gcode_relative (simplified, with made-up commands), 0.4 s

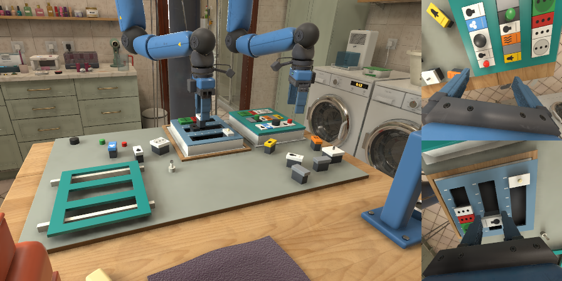R 340 28 104, 0 0 -100, 98 21 0, 43. L 330 350 123, 0 0 -100, -98 17 0, 94. Base. Camera 1164 -70 386, -90 14 -41, 14 99 2

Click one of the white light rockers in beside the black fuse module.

T1 G91 G1 X0.2 Y0.2 Z-32.4 A0.0 B0.0 C0.0 S30.7
